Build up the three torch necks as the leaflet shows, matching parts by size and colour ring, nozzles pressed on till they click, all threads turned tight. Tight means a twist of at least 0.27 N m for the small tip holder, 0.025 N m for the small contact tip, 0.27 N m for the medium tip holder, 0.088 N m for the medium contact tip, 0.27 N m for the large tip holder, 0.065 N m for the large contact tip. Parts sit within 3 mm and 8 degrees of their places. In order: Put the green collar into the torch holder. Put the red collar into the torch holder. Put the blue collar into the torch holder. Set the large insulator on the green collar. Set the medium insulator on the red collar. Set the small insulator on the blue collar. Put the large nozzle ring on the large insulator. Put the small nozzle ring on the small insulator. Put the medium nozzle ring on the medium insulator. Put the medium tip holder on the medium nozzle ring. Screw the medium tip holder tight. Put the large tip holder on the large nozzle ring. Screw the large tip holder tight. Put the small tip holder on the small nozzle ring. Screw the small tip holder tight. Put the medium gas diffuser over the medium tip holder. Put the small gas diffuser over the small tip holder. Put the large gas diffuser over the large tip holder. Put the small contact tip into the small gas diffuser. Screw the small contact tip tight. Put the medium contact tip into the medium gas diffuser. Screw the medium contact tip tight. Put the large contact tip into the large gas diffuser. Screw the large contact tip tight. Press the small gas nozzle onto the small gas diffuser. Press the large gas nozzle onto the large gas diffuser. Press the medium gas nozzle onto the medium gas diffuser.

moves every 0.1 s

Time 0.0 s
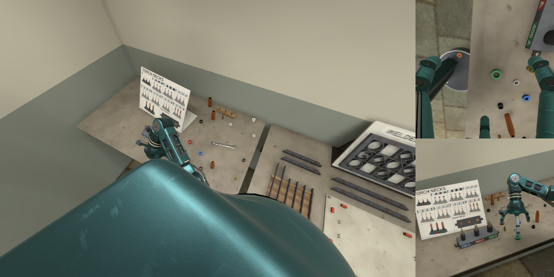C558 R442675326500600500577500564148t500416653i573542653m427542653e487634282

hold
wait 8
R500500501501499500500
R498500506505495502500t500506500i495497500m505497500
R495500512511491505500t500512500i490494500m510494500
R493499518518485507500t500511500i490494500m510494500
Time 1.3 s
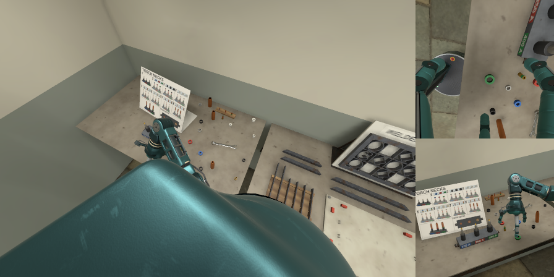C558 R440675330495599511570496571134t500425653i565538653m435538653e487634281

R491497522522480508500t500509500i491495500m509495500
R489493521524478507500t500506500i491495500m509495500
R489491519524478506500t500505500i491495500m509495500
R489490516523477504500t500505500i491495500m509495500
R489488514523477503500t500507500i491495500m509495500
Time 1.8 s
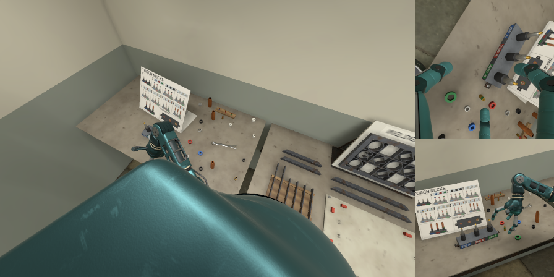C558 R434670342472585545538466586107t500435653i552530653m448530653e488637277

R490487511522477503500t500508500i491495500m509495500
R491487509521477503500t500508500i490494500m510494500
R491488506520478501500t500508499i490494499m510494499
R491488503519478500500t500508500i490494495m510494495
R492488500519478500500t500508500i490494489m510494489
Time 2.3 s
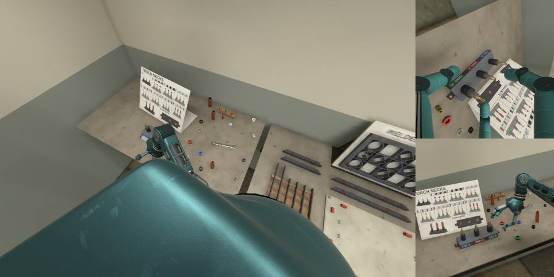C558 R428663346447563556503435576075t500448653i537521650m463521650e490639274

R493489499518479499500t500509500i489494485m511494485
R494490497517479498500t500512493i496498493m504498493
R495490495517479498500t500512490i497498494m503498494
R496491493516480497500t500511486
R497493492515480496500t500509493i496498497m504498497
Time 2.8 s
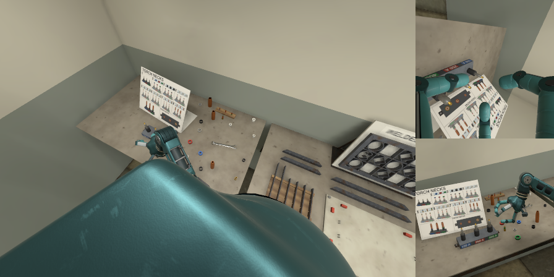C558 R425657343430550551478417551051t500464643i528516637m472516637e492640271

R498494491515480496500t500510499i488493493m512493493
R499495490515481496500t500498502i500500499m500500499
R500496489515481495500t500499497i502501501m498501501
R501498488514480494500i506503503m494504503
R502499488513480494500t500500497
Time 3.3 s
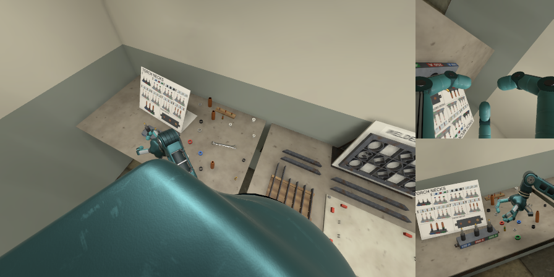C558 R424655337417545533456411510045t500468637i526515636m473515636e494642268

R504500488513481494500t500500499
R505501487513481493500t500500499
R506502486514481492500
R507503486514480491500
R509504486513480491500
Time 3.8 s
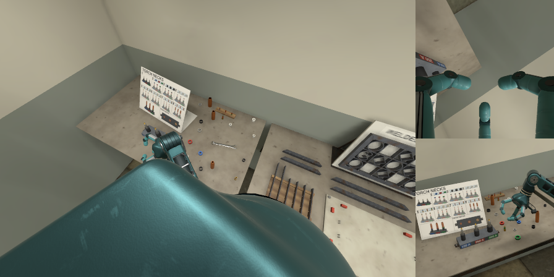C558 R428656329416552514447421470046t500468636i527516636m473516636e496643265

R512505487513479490500
R514507487513479489500
R515508487513479488500
R517508487513479487500
R520508488513478486500
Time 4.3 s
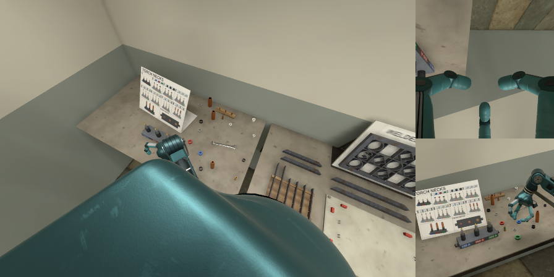C558 R435660322425567498450442436047t500468636i527516636m473516636e497644262

R523509489513477485500
R526509490512477483500
R529508491512477482500
R532508493512477481500
R534506495512476480500
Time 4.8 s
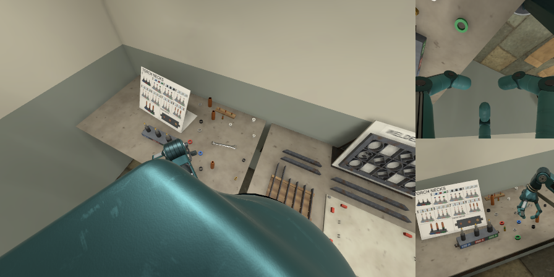C558 R453666316457590489474477406047t500468636i527516636m472516636e500645258

R536504496511476479500
R537503497510477478500
R535505499510479479500
R532508500509481482500
R523513500507487487500
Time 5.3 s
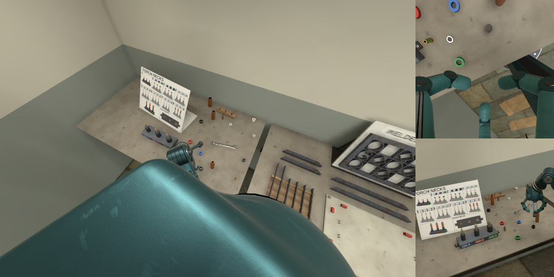C558 R472669316496600497508498400047t500468636i527516636m472516636e503647252

R513516499504493493500
R505512499502497497500
hold
hold
hold
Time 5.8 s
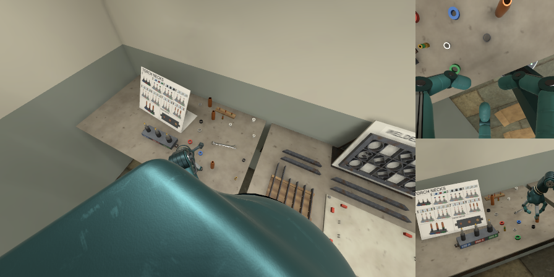C558 R474673316500600500512500401047t500468636i527516636m472516636e505647248

B500500501
B497500508
B492500520
B486500535
B481499549
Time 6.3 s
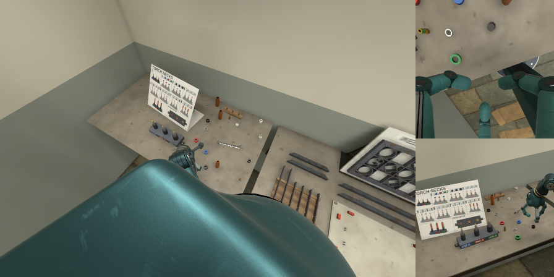C559 R474673316500600500512500401047t500468636i527516636m472516636e506647248

B476499560
R497500499 B473498566
B472498571
B471498573
B472498570
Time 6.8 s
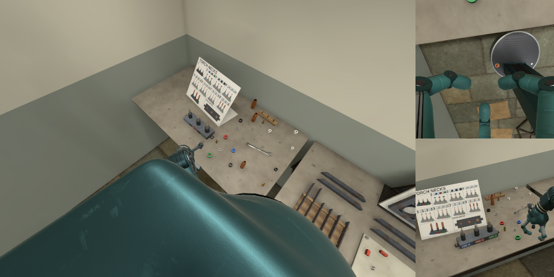C558 R474673316500600500512500401047t500468636i527516636m472516636e507647249

B474498566
B477499558
B480499547
R502500500 B485499535
B491500522
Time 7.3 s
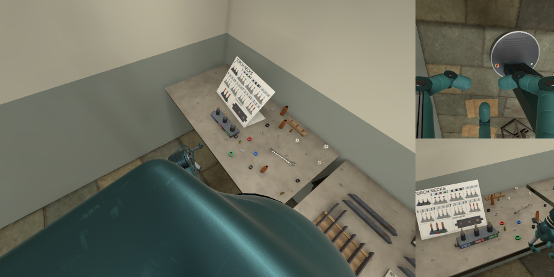C558 R475673316500600500512500401047t500468636i527516636m472516636e506647249

B499500509
R503500501 B511500511
B526500523
B540501538
R503501504 B551502549
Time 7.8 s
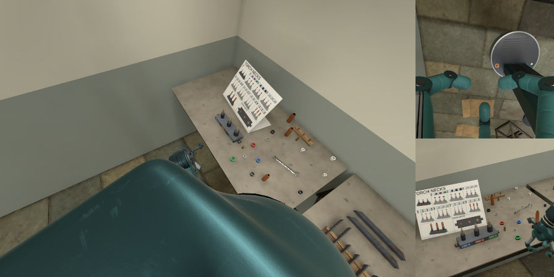C558 R475673316500600501512501401047t500468636i527516636m472516636e507647249

B556503554
R500500502 B556503553
R498500500 B550502546
B540501537
B527501525
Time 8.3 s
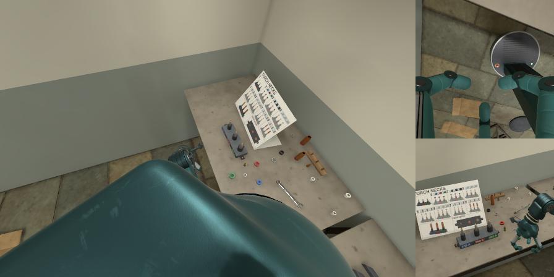C559 R474673315500600500512500401047t500468636i527516636m472516636e503647246

R498499497 B512500512
R499499497
hold
hold
hold
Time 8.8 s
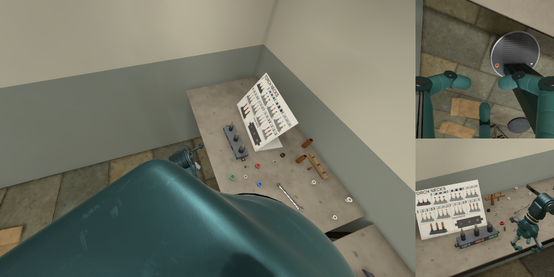C558 R475673316500600500512500401047t500468636i527516636m472516636e506647249

hold
hold
hold
hold
R507496499500503500500
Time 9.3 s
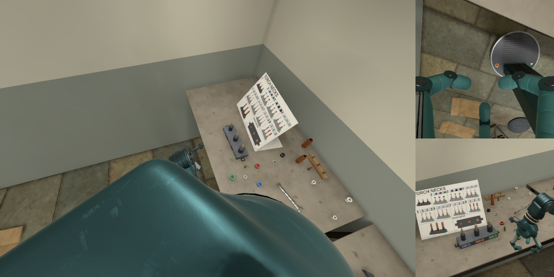C558 R475673316500600500512500401047t500468636i527516636m472516636e505647248

R517495499500507500500
R529501499500512500500
R538509498500517500500
R542515497500519500500
R542518497500518499500
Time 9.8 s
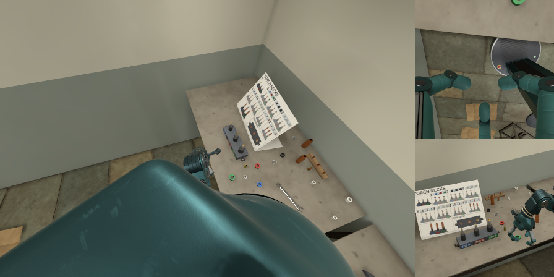C558 R490675315499600500488500401047t500468636i527516636m472516636e509648242

R542519498500518499500
R542520498500518499500
R542522498500518499500
R542523498501518499500
R542523497501518499500
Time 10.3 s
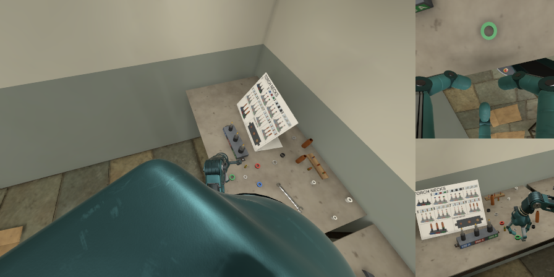C558 R516688313500600500452500412047t500468636i527516636m472516636e510647234

R542524497500518499500
R540527498500518499500
R537529499500516499500
R527526499500511499500
R515520500501507499500
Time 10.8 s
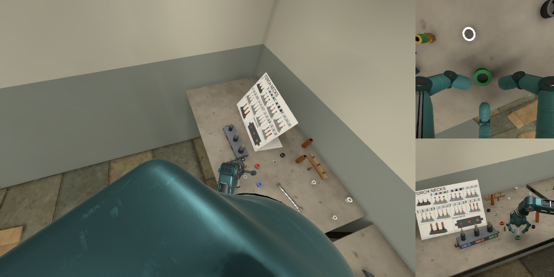C558 R534702312499600500430499429047t500468636i527516636m472516636e508647235

R506510500
R502503500
hold
hold
R500507502
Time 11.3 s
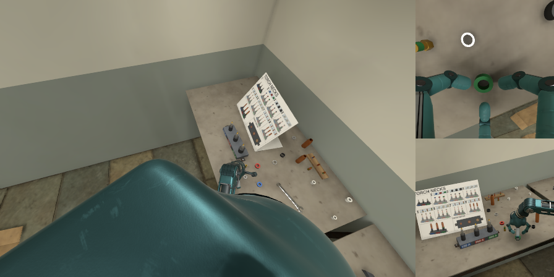C558 R535704312500600500429500430047t500468636i527516636m472516636e508647235

R500514502t500502500i498499500m502499500
R500514501t500504500i496498500m504498500
R500509501
R500505500500500500500t500505500i496498500m504498500
Rt500504500i496498500m504498500
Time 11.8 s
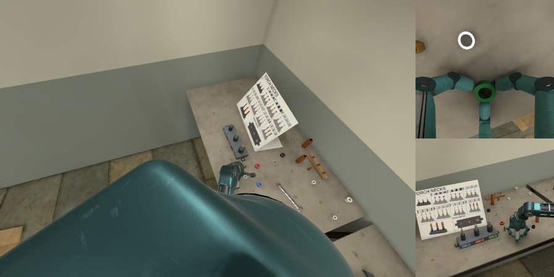C558 R535709313500600500429500430038t500473636i523514636m476514636e508648236

Rt500504500i496498500m504498500
Rt500503500i496498500m504498500
R500498500t500503500i496498500m504498500
R500490502t500499500i499500500m501500500
R502480505t500500499i497498498m503498498
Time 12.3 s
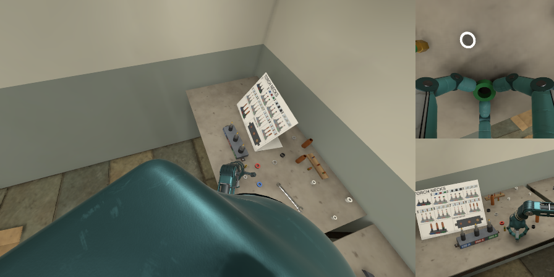C558 R535707313500600500429500430030t500476637i520511637m480512637e508648236

R507470517500501500500t500502498i496498497m504498497
R512464528
R515462536500502500500t500504498i496498498m504498498
R516464540499503500500
R517467542499503500500
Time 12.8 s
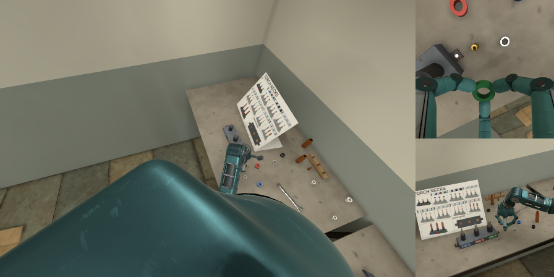C558 R542688330500600500426500432028t500476636i519511636m481511636e512647253

R517468542500502500500t500503499
R517470542500502500500
R517475541500503500500
R514488532
R509499521501501499500
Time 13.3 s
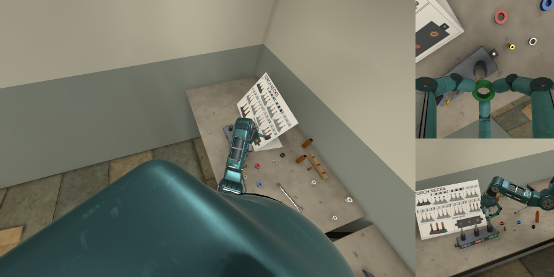C558 R550676349500600499424499435028t500476636i519511636m481511636e520639277

R504503510
hold
hold
hold
R499507499501500500500
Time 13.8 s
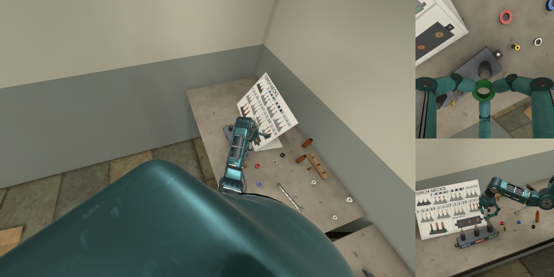C558 R551677352501600501424501435028t500476636i519511636m481511636e520638279

R498514499502500500500i497497499m503497499
R498520498i497497499m503497499
R499523499i497497498m503497498
R500524499i497497498m503497498
R500522500i498498499m502498499
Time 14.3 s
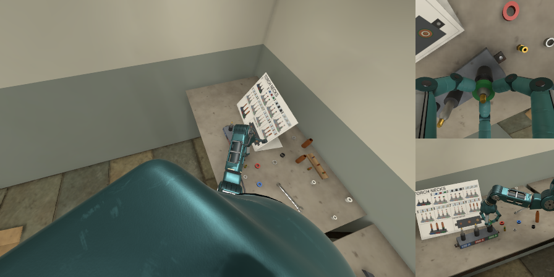C558 R551687351501600502424502435028t500476636i518511636m481511636e519640276

R500516500t500501500i499499500m501499500
R500509500t500499500i501500500m499500500
R500504500i501501500m499501500
Rt500498500i502501500m498501500
Rt500497500i502501500m498501500
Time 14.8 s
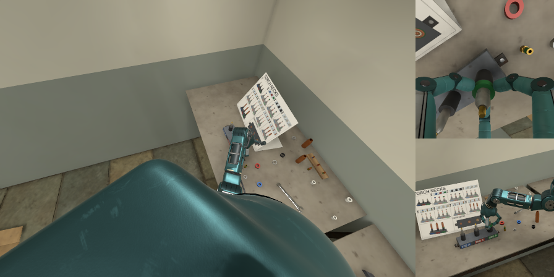C558 R551692351501600502424502435032t500474636i520512637m479512636e519640275

Rt500494500i506503500m495503500
Rm495503500
Rt500498500
R500498500i502501500
R500488500
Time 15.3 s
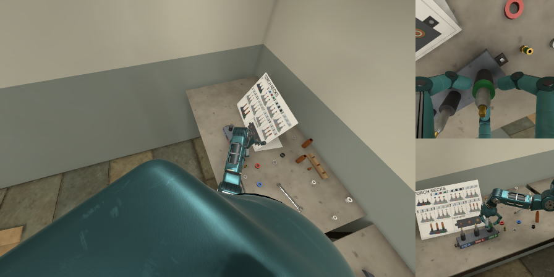C558 R551692351501600502424502435043t500470636i526515637m474515637e519640275

R500478500500501500500
R502470498500503500500
R505469496500505500500
R510477492499511500500
R514487488499516500500
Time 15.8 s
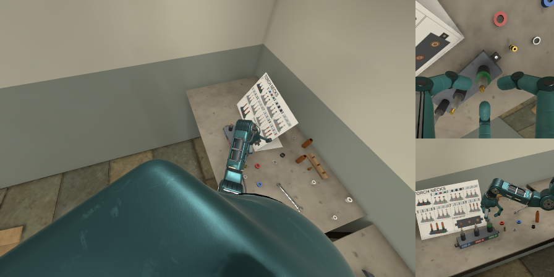C558 R553679349501600502418502443043t500470636i526515637m474515637e520639277

R516495486499518500500
R517498486499519500500
R517500486499519501500
R517501486500518501500
R517502486500518500500
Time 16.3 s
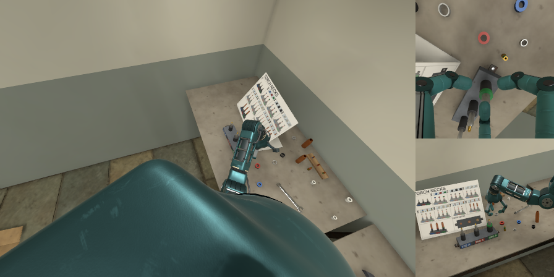C558 R563677341500600501403501477043t500470636i526515637m474515637e523639277

R516504485499519500500
R516507486499519500500
R516512486499518500500
R517520486500518500500
R516528486500518500500
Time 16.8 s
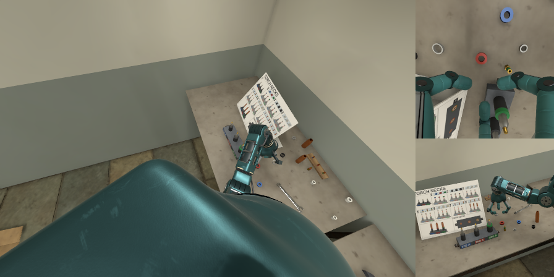C558 R572685333500600500401500513043t500470636i526515637m474515637e526638276

R513538488500515500500
R509545492500511500500
R505539496
R502527498500502500500
R500514499
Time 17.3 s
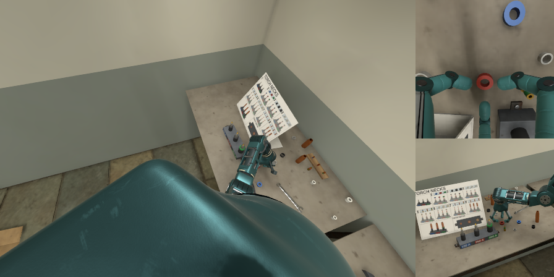C558 R575703329499600500404499526043t500470636i526515637m474515637e528638276

hold
R500500500
hold
R500501500
R500507500
R500513500t500504500i497498500m503499500
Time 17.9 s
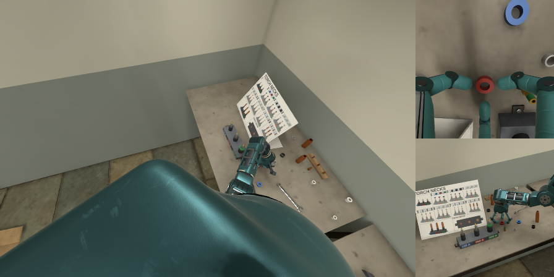C558 R575705330500600500404500526043t500470636i526515637m474515637e528638276

R500513500t500506500i495497500m504497500
R500510500
Rt500504500i495497500m504497500
R499501500t500503500i495497500m504497500
Rm504497500
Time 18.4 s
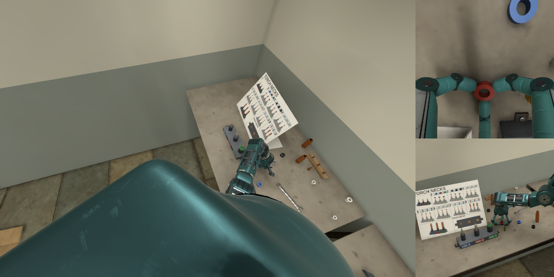C558 R575709330500600500404500526028t500477636i519511637m480511637e528637277

Rt500503500i495497500m504497500
R500499500t500499500i499500500m501500500
R500491502500499500500t500501499i497498498m503498498
R498482506500498500500t500502497i496497496m504497496
R492474516500494500500t500503498m504498497
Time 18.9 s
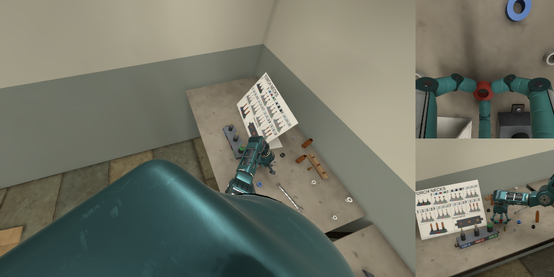C558 R574704331500600500403500524025t500477636i517510636m482510636e528638277

R488470524500490500500t500504498i496497498m504497498
R489475524500490500500
R491484518500493500500
R496492510t500503499
R499497503
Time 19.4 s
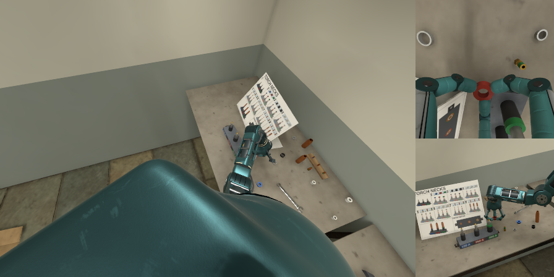C558 R570695341500600500401500512025t500478636i516509636m482510636e527635282

hold
hold
hold
R500500500
Re500504500
R500499500e500508500
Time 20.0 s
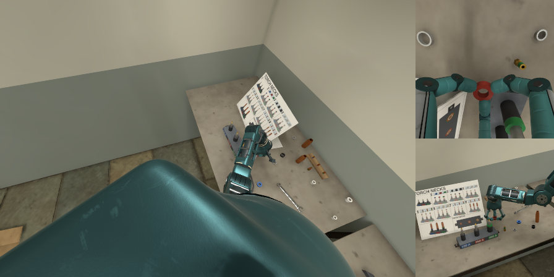C558 R570694341500600500401500512025t500478636i516509636m482510636e527635282

Re500511501
Re500513501
Re500515501
Re501517502
Ri497497498m503496498e501518503
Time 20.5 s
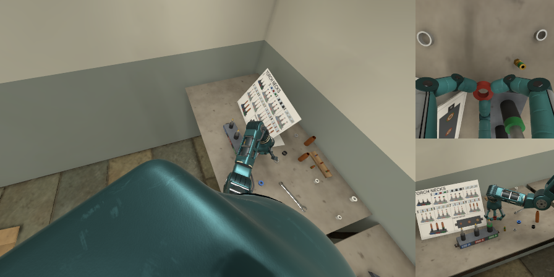C558 R570687341500600501401500512025t500478636i516509636m482510636e527636282

Ri497497498m503496498e501518503
Ri497496498m503496498e502517504
Ri497496498m503496498e502517504
Ri497496498m503496498e502517505
Ri497496498m503496498e502517505
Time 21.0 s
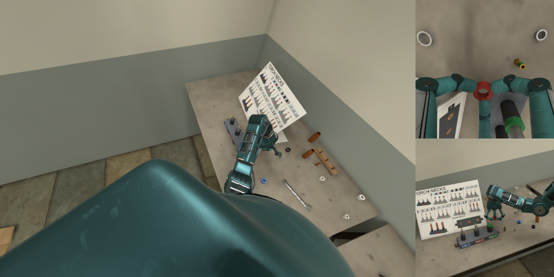C558 R570675341500600501401500512025t500478636i516509636m482510636e527634284

Ri497496498m503496498e502517505
Ri497496498m503496498e502516506
Rt500504498i497496498m503496498e502514506
R500500500i497496498m503496498e502511505
R500501500i497496498m503496498e501509504
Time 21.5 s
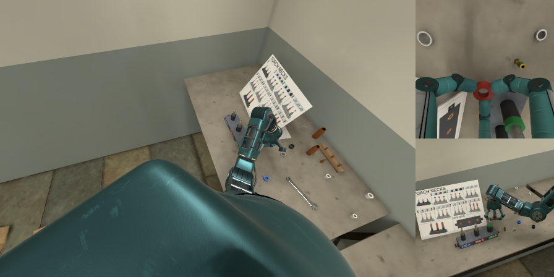C558 R570666341500600501401500512024t500478636i516509636m482510636e528633286

Ri497496498m503496498e501506503
R500501500t500503499i497496498m503496498
Ri497496498m503496498
Ri497496498m503496498
Rt500504498i497496498m503496498
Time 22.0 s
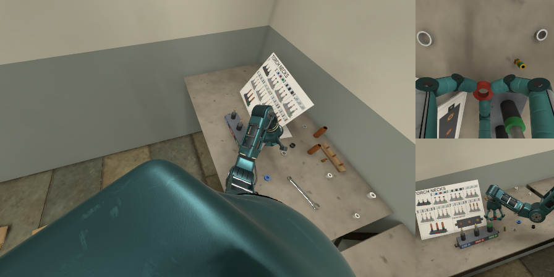C558 R570663341500600500401500512025t500478636i516509636m482510636e529632287

Ri497496498m503496498
Ri497496498m503496498
R500499500t500503498i497496498m503496498
R499492501500499500500i497496498m503496498
R498482504500498500500i497496498m503496498
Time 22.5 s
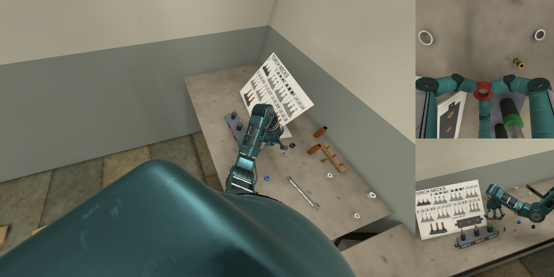C558 R570661341500600500401500511024t500478636i516509636m482510636e529631287

R491474513500495500500i497496498m503496498
R484471523499491500500i497496498m503496498
R478474531499487500500i497496498m503496498
R473479535500486500500i497496498m503496498
R470482536501485500500i497496498m503496498
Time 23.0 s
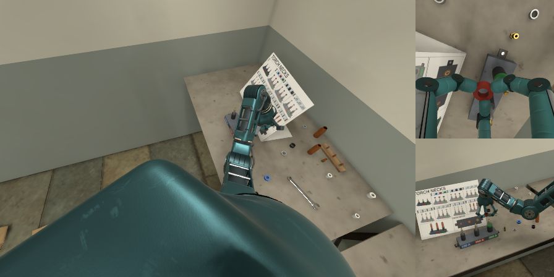C558 R559647356500600500400500490024t500478636i516509636m482510636e526624298

R470483535501485500500i497496498m503496498
R470487533500486500500i497496498m503496498
R471493530500487500500i497496498m503496498
R479502522501491500500i497496498m503496498
R489510512501495500500i497496498m503496498
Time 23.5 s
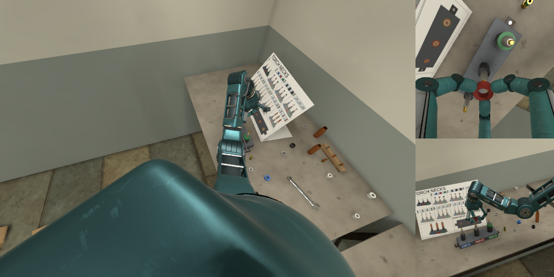C558 R545644371501600500405500469024t500478636i516509636m482510636e520616307

R496510504i497496498m503496498
Ri497496498m503496498
Ri497496498m503496498
Ri497496498m503496498
R500501500i497496498m503496498
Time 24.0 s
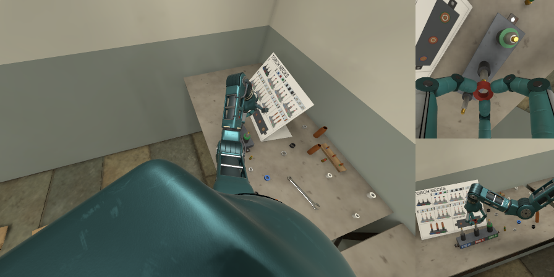C558 R544646372500600500405500468024t500478636i516509636m482510636e519616307

R500506499501500501500i497496498m503496498
R501513499i497496498m503496498
R501518499500500501500i497496498m503496498
R500522499i497496498m503496498
R500523500i497496498m503496498
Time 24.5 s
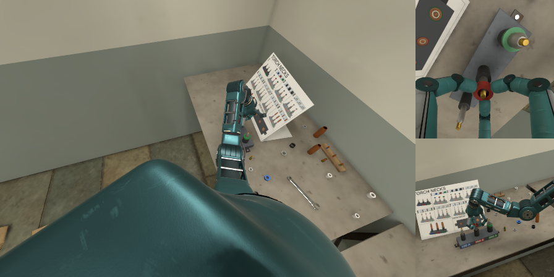C558 R545655371499600500405499468024t500478636i516509636m482510636e519619304

R500521500t500503499i498497498m502497498
R500515500t500501499i499499499m501499499
R500510500t500499500i501500500m499500500
hold
Rt500498500i502501500m498501500
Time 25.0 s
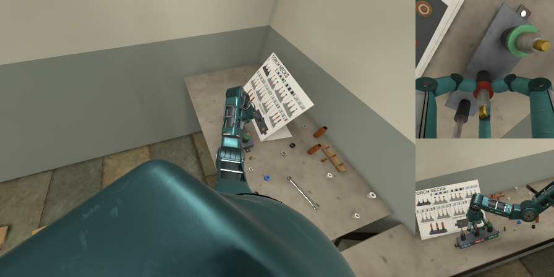C558 R545661371499600501405499468027t500476636i517510637m481511636e519621303

Rt500497500i502501500m498501500
Rt500495500i506503500m495503500
R500500500i506504500m495503500
hold
hold
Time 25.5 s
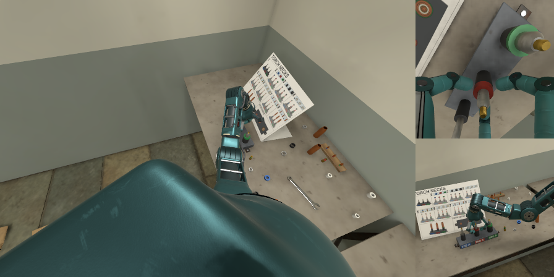C558 R545661371499600501405499468039t500471636i524514637m476514636e519621302

R500489500
R500478499
R501471496
R504471490
R510477476
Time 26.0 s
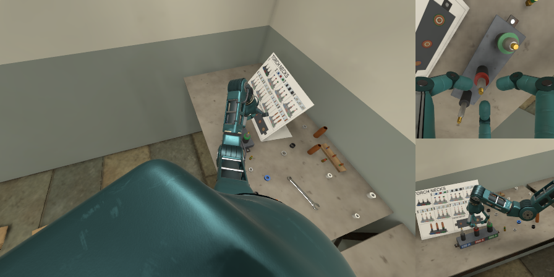C558 R545650369499600501405499468040t500471636i525514637m475514636e520619304

R516486461499501500500
R520494452499502500500
R522498449
R522501448499502500500
R521502449
